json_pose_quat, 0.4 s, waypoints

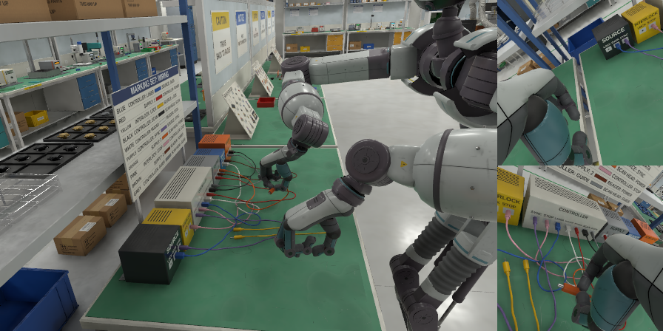R 584 76 128, 1 0 -100, 84 -54 1, 0, tips 23 46 133, 28 67 135, 9 55 84. L 488 493 185, 0 1 -100, -99 -17 -1, 10, tips 24 -37 133, 26 -80 135, 8 -54 93. Base. Camera 508 1109 675, 14 -90 -40, -99 -13 -5
{"right": {"position": [0.584, 0.076, 0.128], "rotation": [0.003, 0.878, 0.478, 0.007], "gripper": 0.000, "thumb": [0.023, 0.046, 0.133], "index": [0.028, 0.067, 0.135], "middle": [0.009, 0.055, 0.084]}, "left": {"position": [0.488, 0.493, 0.185], "rotation": [0.006, -0.765, 0.644, 0.002], "gripper": 0.010, "thumb": [0.024, -0.037, 0.133], "index": [0.026, -0.080, 0.135], "middle": [0.008, -0.054, 0.093]}, "base": [0.000, 0.000, 0.000]}

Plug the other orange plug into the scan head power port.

{"right": {"position": [0.604, -0.029, 0.122], "rotation": [0.004, 0.925, 0.380, -0.002], "thumb": [0.024, 0.050, 0.131], "index": [0.028, 0.063, 0.133], "middle": [0.009, 0.055, 0.083]}, "left": {"position": [0.488, 0.493, 0.186], "middle": [0.009, -0.055, 0.092]}}
